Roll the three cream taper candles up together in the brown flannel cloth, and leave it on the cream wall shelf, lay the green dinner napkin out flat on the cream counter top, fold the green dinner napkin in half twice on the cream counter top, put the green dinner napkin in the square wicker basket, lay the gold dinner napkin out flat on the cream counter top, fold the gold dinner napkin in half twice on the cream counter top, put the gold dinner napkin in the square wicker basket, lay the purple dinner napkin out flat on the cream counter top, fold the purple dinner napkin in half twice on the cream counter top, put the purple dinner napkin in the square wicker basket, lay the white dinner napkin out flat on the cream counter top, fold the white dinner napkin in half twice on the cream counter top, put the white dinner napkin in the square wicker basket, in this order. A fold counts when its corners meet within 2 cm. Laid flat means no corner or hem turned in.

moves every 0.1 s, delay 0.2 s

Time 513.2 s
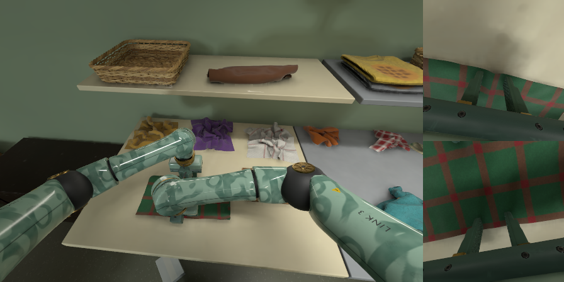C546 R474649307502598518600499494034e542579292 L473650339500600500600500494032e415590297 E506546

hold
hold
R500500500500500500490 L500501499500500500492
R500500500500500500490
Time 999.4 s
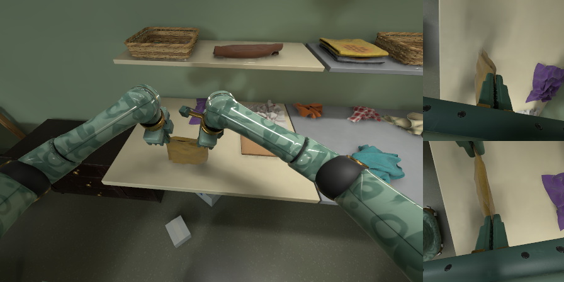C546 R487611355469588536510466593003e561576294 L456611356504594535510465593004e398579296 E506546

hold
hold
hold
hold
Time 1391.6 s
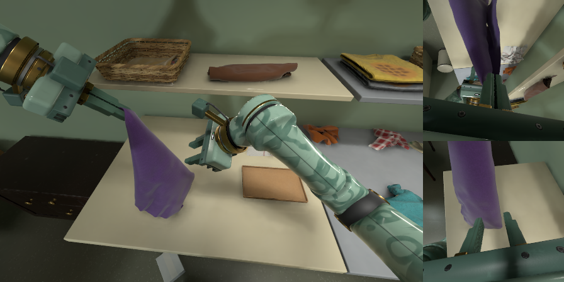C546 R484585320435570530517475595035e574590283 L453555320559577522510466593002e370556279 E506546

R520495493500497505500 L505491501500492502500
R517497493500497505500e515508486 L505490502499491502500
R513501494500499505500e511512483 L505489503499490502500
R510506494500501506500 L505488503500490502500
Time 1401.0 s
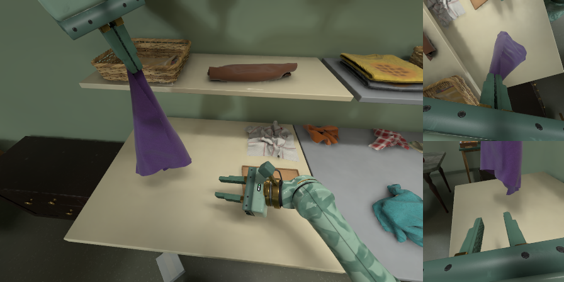C546 R502610309413537532528483594035e587614234 L461536329512596524428525435002e391505290 E506546

hold
hold
hold
hold
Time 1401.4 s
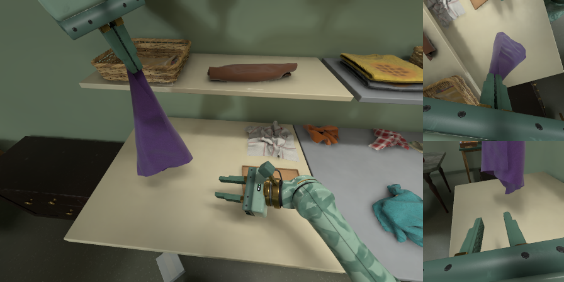C546 R502610309413537532528483594035e587614234 L461536329512596524428525435002e391505290 E506546

hold
R499499501500503502500 L500499501500498499500
R498498502500505503500 L500497502500496499500
R497497502501506504500 L501494503500495499500
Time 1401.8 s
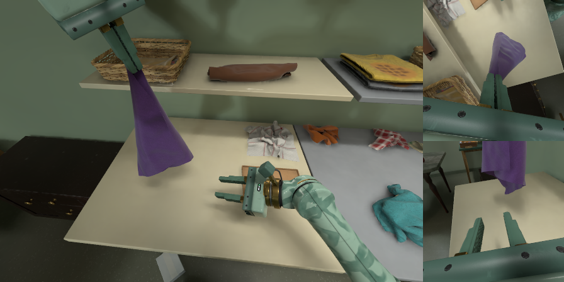C546 R502610309413537532528483594035e587614234 L461536329512596524428525435002e391505290 E506546

R496496503501507505500 L502492504499494498500
R494495505500508506500 L502490506499493498500
R493495506500508506500 L502488508500493498500
R492495506501509506500 L502486510500493498500
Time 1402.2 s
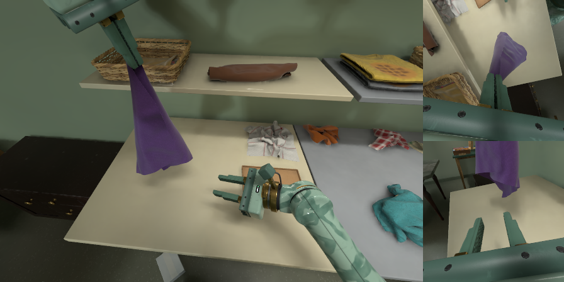C546 R500609311414532540537484592035e582616230 L461534331512596524433526430002e392504290 E506546

R491494507501510507500 L502485510499492498500
R490494507500510507500e469507485 L503484510499492498500
R491494507500510507497e468506485 L503483511500492498500
R490494508501510507500e467504485 L503483511500492498500
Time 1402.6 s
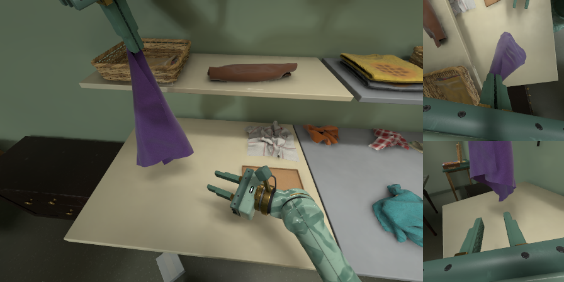C546 R497606314417523551550487586035e573619225 L462528335512596524442526423002e396500290 E506546

R490494508501510507500 L503484511499492498500
R490494508500510507500 L503484510499492498500
R490495507500510507500 L503486510500492498500
R493497504e502500501 L502491506
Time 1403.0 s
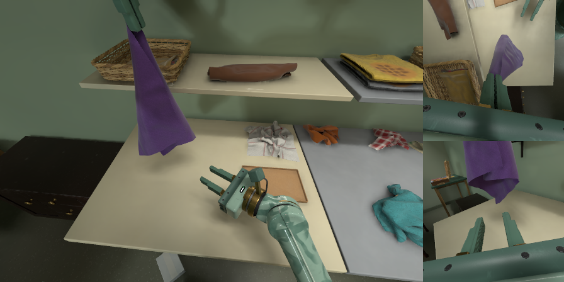C546 R492604317424514563563493578032e559621219 L463521340512596524453527416002e401496290 E506546

Re535501517 L501496501500498499500
R501500500500501500500e546498524 L501499500
Re543495525
Re538493525
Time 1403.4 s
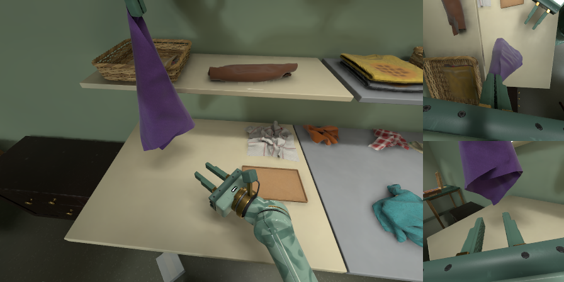C546 R490603319429509570570496572032e560621220 L464517342512596524460527413002e405494290 E506546

Re533491525
Re530489525
R500500499e527488525
Re524487524
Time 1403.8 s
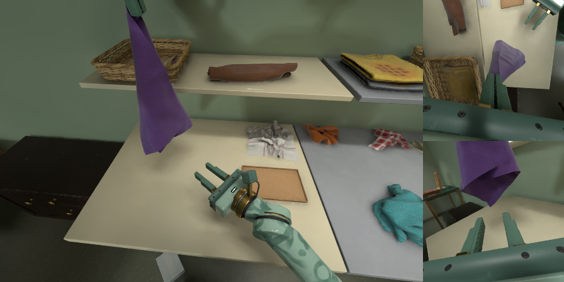C546 R490603319430509570570496571032e576618230 L464517342512596524460527413002e405494290 E506546

Re522486525
Re521484526
Re519483526
Re518481527
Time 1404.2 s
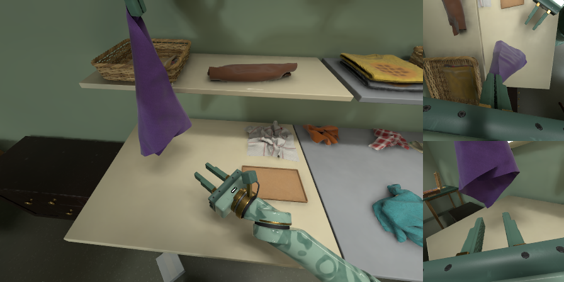C546 R490603319430509570570496571032e586613240 L464517342512596525460527413002e404494290 E506546

Re516479528
R497499501500502502500e505489518 L501496502500498500500
R494497505500506505500e488506502 L502492505499495499500
R491495507502508506500e476518490 L502489506499494498500
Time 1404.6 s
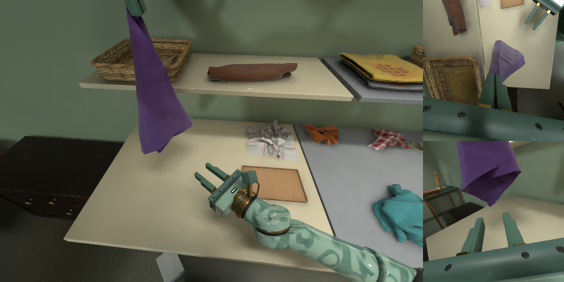C546 R490603319430509570570496571032e594605251 L464517342512596525460527413002e404494290 E506546

R490495508504510504500e470521486 L501490506500494498500
R489496509505511503500e467520485 L501493505500495499500
R488495510506511504500e463519485 L500495503500495499500
R487495510507511504500e461517485 L500497501500496499500
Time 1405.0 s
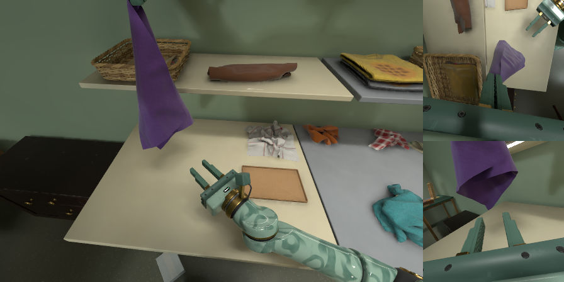C546 R486601322437502578578499563032e585610250 L465513345512596524467527409002e408491290 E506546

R486496510507512503500
R486496511506512503500 L500499500
R486495511506512504500
R488496510506511504500
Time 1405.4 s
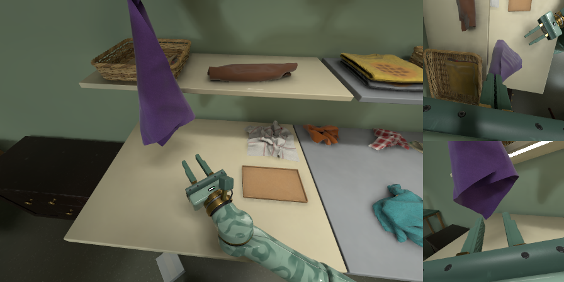C546 R481600327451491587587497549032e569617244 L465512346512596525472527408002e409491290 E506546

R488496508506511503500
R490496507506510503500
R491497506505509503500e478496506
R494498505504508502500e485496510
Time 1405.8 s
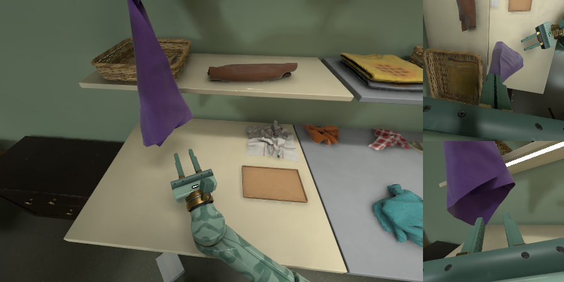C546 R475598332467481592594498533032e552619241 L465512346512596525472527408002e410491290 E506546

R496497503504507502500e488496508
R498498501503504501500e492498505
hold
hold
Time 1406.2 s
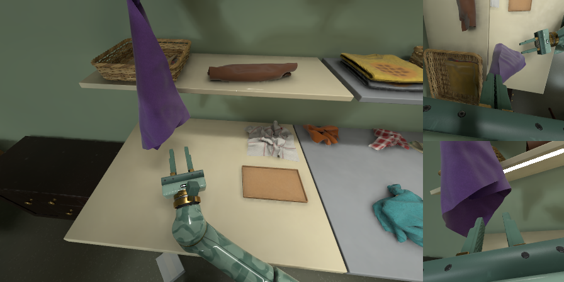C546 R472597334479473594598500521032e544618244 L465512346512596525472527408002e410491290 E506546

hold
hold
hold
hold
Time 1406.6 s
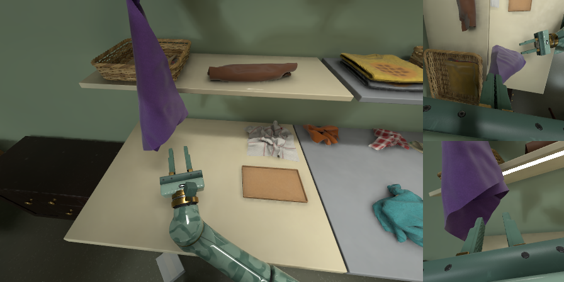C546 R472597334480472594598500520032e544617245 L465512346512596525472527408002e410491290 E506546

hold
hold
hold
hold
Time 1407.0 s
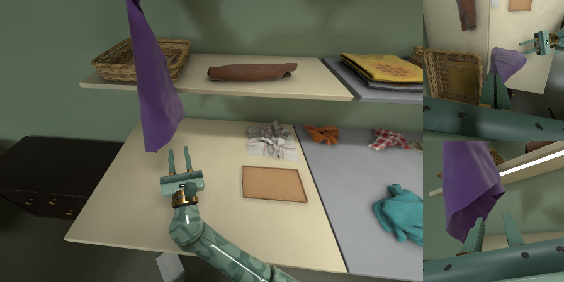C546 R472597334480472594598500520032e544617245 L465512346512596525472527408002e410491290 E506546

hold
hold
hold
hold
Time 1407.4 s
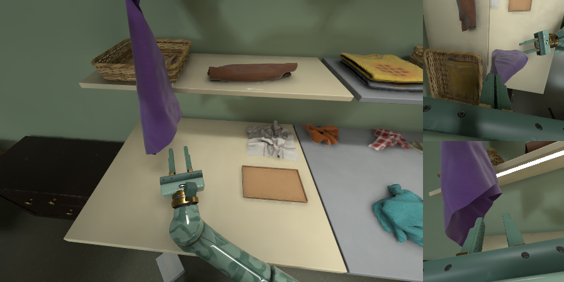C546 R472597334480472594598500520032e544617245 L465512346512596525472527408002e410491290 E506546

hold
hold
hold
hold
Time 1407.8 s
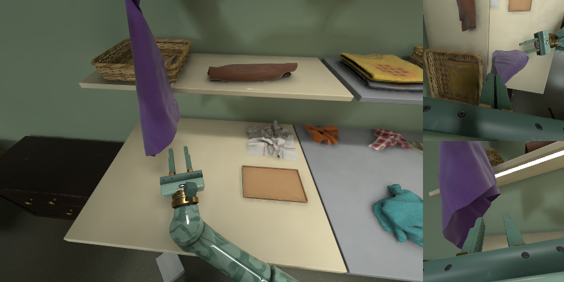C546 R472597334480472594598499520032e544617245 L465512346512596525472527408002e410491290 E506546

hold
hold
hold
hold
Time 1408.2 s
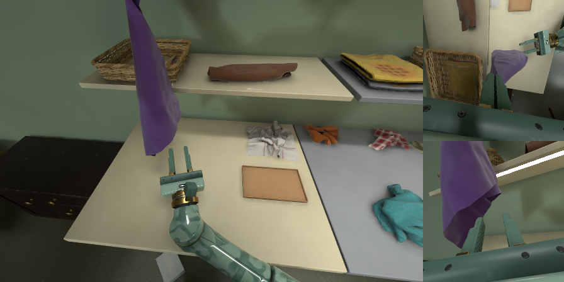C546 R472597334480472594598500520032e544617245 L465512346512596525472527408002e410491290 E506546

hold
hold
hold
hold
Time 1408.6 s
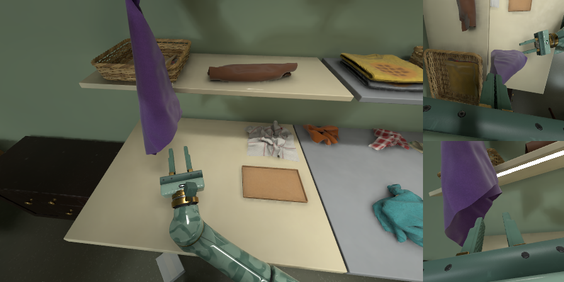C546 R472597334480472594598500520032e544617245 L465512346512596525472527408002e410491290 E506546

hold
hold
hold
hold
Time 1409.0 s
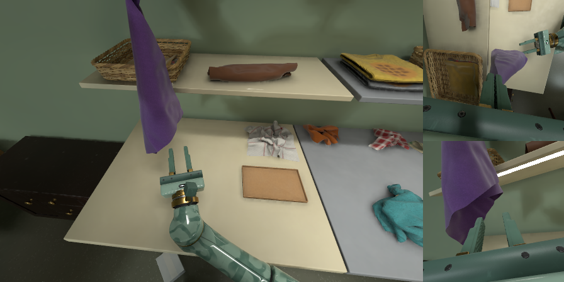C546 R472597334480472594598500520032e544617245 L465512346512596525472527408002e410491290 E506546

hold
hold
hold
hold
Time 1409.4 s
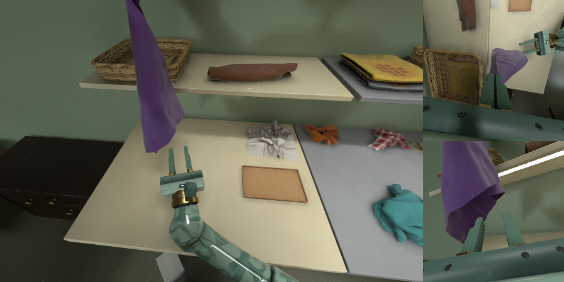C546 R472597334480472594598500520032e544617245 L465512346512596525472527408002e410491290 E506546

hold
hold
hold
hold
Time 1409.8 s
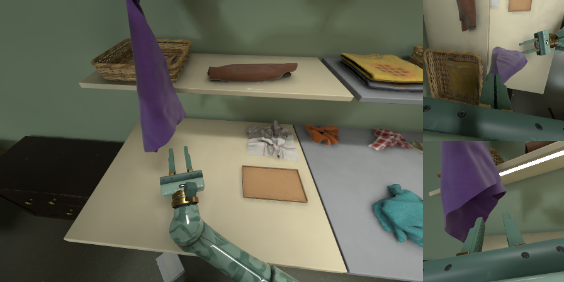C546 R472597334480472594598500520032e544617245 L465512346512596525472527408002e410491290 E506546

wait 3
R500498499502503498500 L501499499500501500500
R501497499504505496500e498498507 L503498498
R501496499505506494500e500496511 L505497498500501501500
R501496500506507492500e497496510 L506496498500502501500
R501494500507508492500e495496510 L508495497
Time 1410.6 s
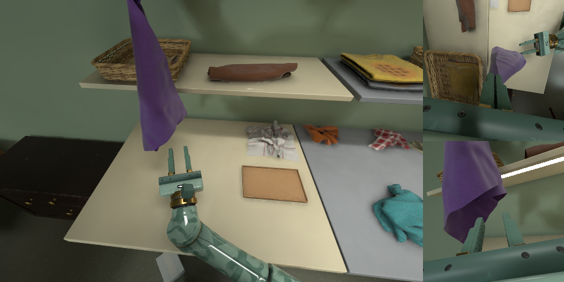C546 R472596334484470594599495515032e543617246 L466511346512596525471527408002e410490290 E506546

R501493500508509491500e496496512 L508494496500502500500
R501491500508509490500e495495511 L509493496501502501500e508499503
R501491500508510490500e495495511 L510493497501502501500e508500504
R501491499509510490500e495494513 L511494497500503501500e509502506
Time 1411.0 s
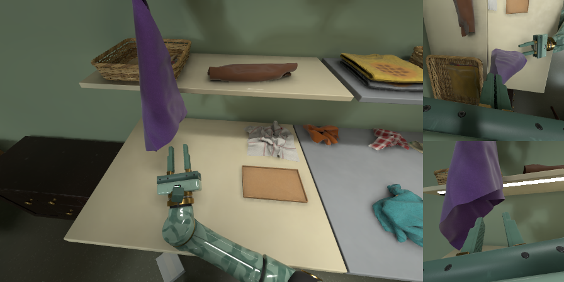C546 R473594334491461592598480502032e542615250 L469509345512596524468527409002e413489290 E506546

R501490499509510490500e495493514 L511494496500503500500e509504507
R500490500509510489500e494493511 L510494497501502500500e508503506
R500491499509510489500e494493512 L509495497501502500500e508501503
R500491499509510490500e496493513 L508496497501502500500e507499501
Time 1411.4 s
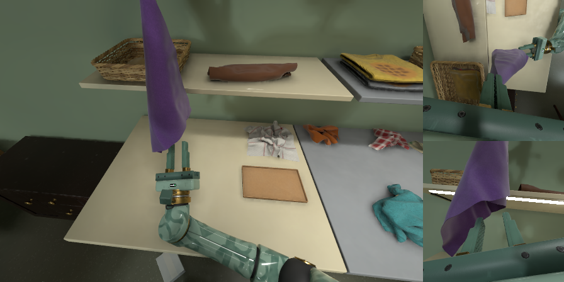C546 R473590334497451587593466484032e540613256 L474507343512596525464527411002e417490292 E506546

R500491499508510490500e495493510 L507496498501502500500e506499501
R500491499508510490500e495494507 L505497498e505499501
R500492498508509491500e496494508 L503498498500501501500e503500501
R500494499507508492500e497495508
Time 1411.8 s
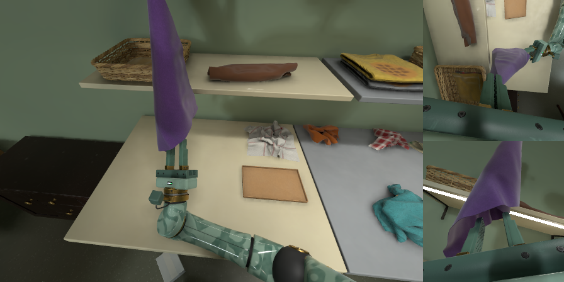C546 R473586334501440580582455465032e538610260 L477505343513596525462528412002e420490293 E506546

R500494499506507492500e497495506
R500496499506506493500e498496505
R500497499505505495500e498496506
R500498499503503497500
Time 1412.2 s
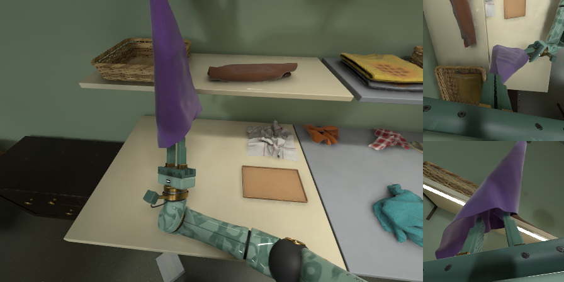C546 R473583333502432573571450452032e537608264 L477505342512596525461528412002e421490294 E506546

hold
hold
hold
hold
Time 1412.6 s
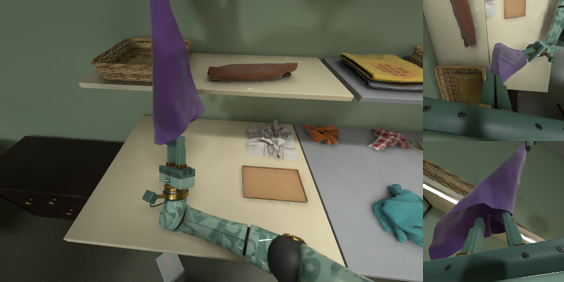C546 R473583333502429571567449447032e536606265 L477505342512596525461528412002e421490294 E506546

hold
hold
hold
hold
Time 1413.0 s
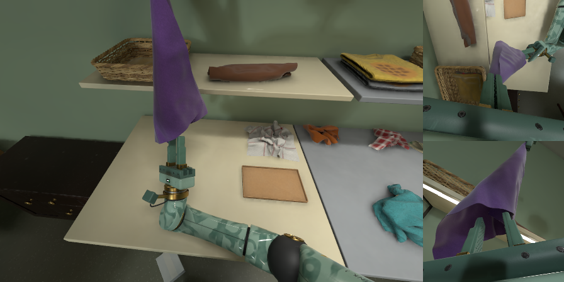C546 R473583333502429571568449447032e536606265 L477505342512596525461528412002e421490294 E506546

hold
hold
hold
hold
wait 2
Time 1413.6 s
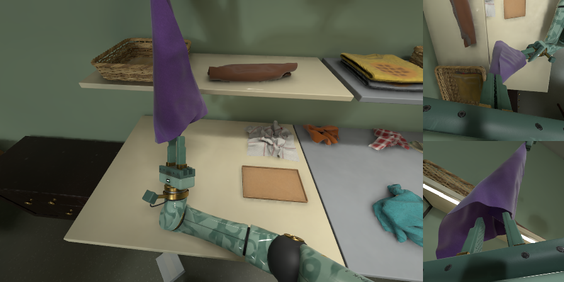C546 R473583333502429571568449447032e536606265 L477505342512596525461528412002e421490294 E506546

hold
hold
hold
hold
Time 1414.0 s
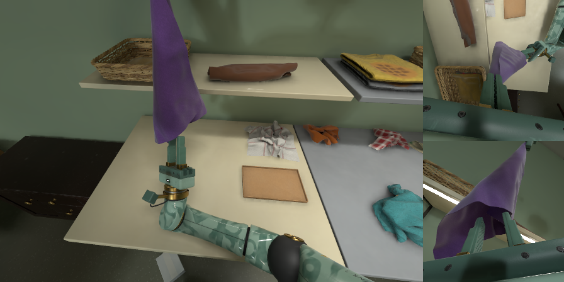C546 R473583333502429571568449447032e536606265 L477505342512596525461528412002e421490294 E506546

hold
hold
hold
hold
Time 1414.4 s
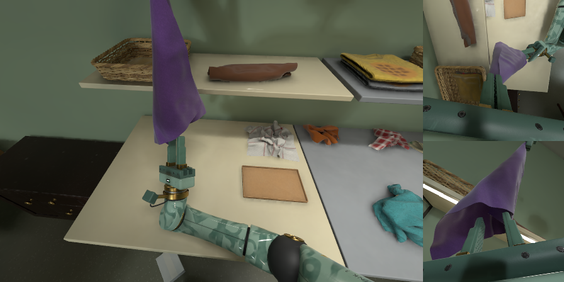C546 R473583333502429571568449447032e536606265 L477505342512596525461528412002e421490294 E506546

hold
hold
hold
hold
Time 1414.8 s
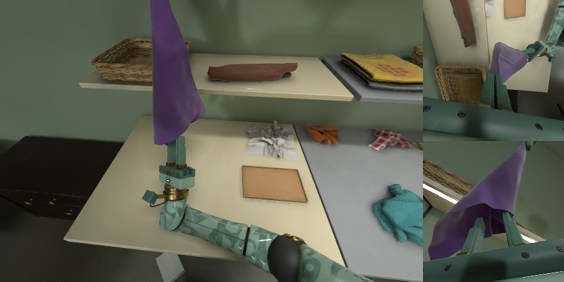C546 R473583333502429571568449447032e536606265 L477505342512596525461528412002e421490294 E506546

hold
hold
hold
hold
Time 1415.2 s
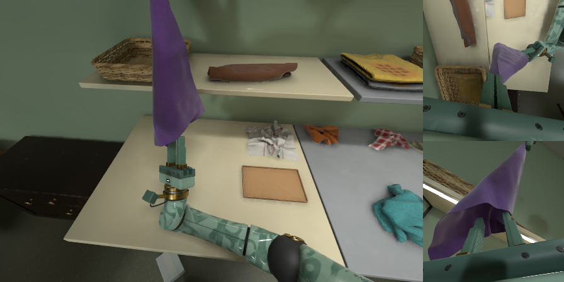C546 R473583333502429571568449447032e536606265 L477505342512596525461528412002e421490294 E506546

hold
hold
hold
hold
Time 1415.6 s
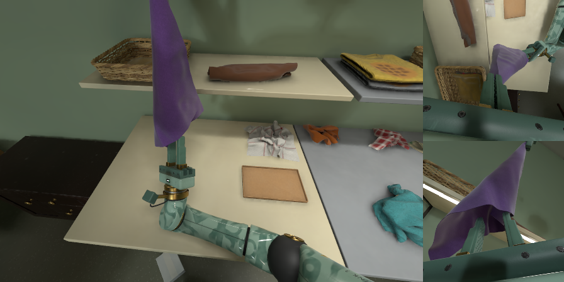C546 R473583333502429571568449447032e536606265 L477505342512596525461528412002e421490294 E506546

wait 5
R500498501
R500496503
R500493506
R501490507
R501488509
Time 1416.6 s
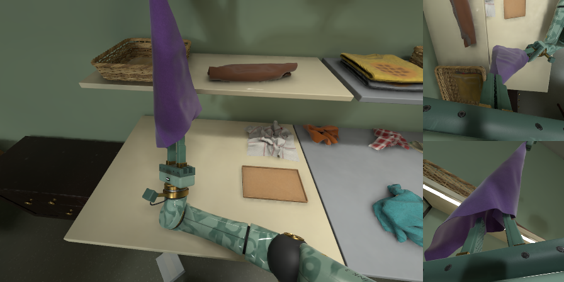C546 R473582334502429571568449447032e536606266 L477505342512596525461528412002e421490294 E506546

R501488509
R500489509
R500489508
R500492506
